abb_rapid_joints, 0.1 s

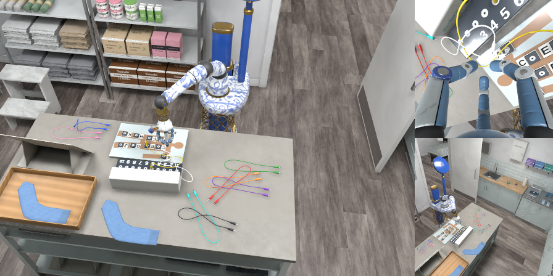R joints 9 46 -36 63 42 70 116, 640 -235 179, 28 11 -95, -91 -30 -30, 23, tips 0 -20 147, 17 10 146, -17 10 146. Torso joints 531. Base. Camera 1945 115 1796, -64 -6 -76, -11 99 1
MoveAbsJ [8.8,45.9,-35.7,63.3,41.6,70.3,115.8], vmax, fine, tool0;
g_MoveTo 23.4;
Set_thumb [0.0,-19.7,146.9];
Set_index [17.3,9.7,146.5];
Set_middle [-16.9,9.8,146.3];
Set_torso [531.4];
Set_base [0.0,0.0,0.0];

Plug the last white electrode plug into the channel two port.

MoveAbsJ [8.9,46.2,-35.7,63.0,41.7,70.4,115.9], vmax, fine, tool0;
g_MoveTo 23.5;
Set_thumb [0.0,-19.1,146.4];
Set_index [18.0,10.4,146.4];
Set_middle [-17.0,10.4,146.2];
Set_base [12.6,1.7,0.0];
